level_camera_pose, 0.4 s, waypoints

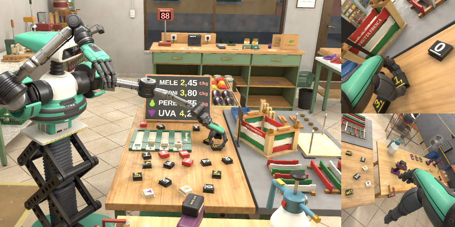R -241 313 1175, 0 100 0, 82 0 -58, 96, tips 15 -12 123, 21 106 124, 4 106 125, -13 107 122, -28 104 102. L 249 751 1556, 0 100 -1, -99 0 -12, 32, tips 15 -24 124, 24 -71 125, 6 -71 125, -10 -40 64, -21 -40 58. Base. Camera 775, 1 35 94, 100 -2 0
R440578544500600500582500442096t500500500i500500500m500500500r500500500l500500500 L562688639500600499401500488032t500500500i500500500m500500500r500500500l500500500 B500500500

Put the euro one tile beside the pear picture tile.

L553675639500600499401500489017t502479495i499511498m499511497r500500495l500500496 B500500499
